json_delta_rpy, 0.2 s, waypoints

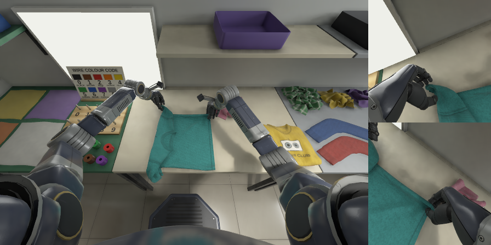R 563 -139 798, -26 9 -96, 97 0 -26, 0, tips 17 47 121, 21 59 126, 4 55 124, -13 53 122, -28 54 109. L 646 133 802, -16 -34 -93, -98 0 17, 38, tips 15 -20 124, 21 -73 125, 4 -74 125, -13 -74 122, -28 -76 109. Base. Head 0 55. Camera 107 0 1402, 57 0 -82, 0 -100 0

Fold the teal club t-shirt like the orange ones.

{"right": {"position": {"x": -0.1, "y": -0.1, "z": 0.1}, "rotation": {"roll": 0.7, "pitch": -0.3, "yaw": 0.0}, "thumb": {"thumb_x": 0.9, "thumb_y": 15.8, "thumb_z": -8.4}, "index": {"index_x": -1.1, "index_y": -16.8, "index_z": -6.5}, "middle": {"middle_x": 0.4, "middle_y": -3.5, "middle_z": -1.8}, "ring": {"ring_x": 0.0, "ring_y": 1.4, "ring_z": 0.0}, "little": {"little_x": 0.0, "little_y": -0.1, "little_z": 0.0}}, "left": {"position": {"x": 1.3, "y": 1.8, "z": 5.0}, "rotation": {"roll": 1.1, "pitch": -1.5, "yaw": -2.5}, "grip": 0.46, "thumb": {"thumb_x": -0.1, "thumb_y": 3.8, "thumb_z": 0.0}, "index": {"index_x": 0.0, "index_y": -3.6, "index_z": 0.0}, "middle": {"middle_x": 0.0, "middle_y": -3.6, "middle_z": 0.0}, "ring": {"ring_x": 0.0, "ring_y": -3.6, "ring_z": 0.0}, "little": {"little_x": 0.0, "little_y": -3.5, "little_z": 0.0}}, "base": {"forward": -0.6, "left": 0.2, "turn_left": 0.0}, "head": {"pan": 0.0, "tilt": -0.6}}
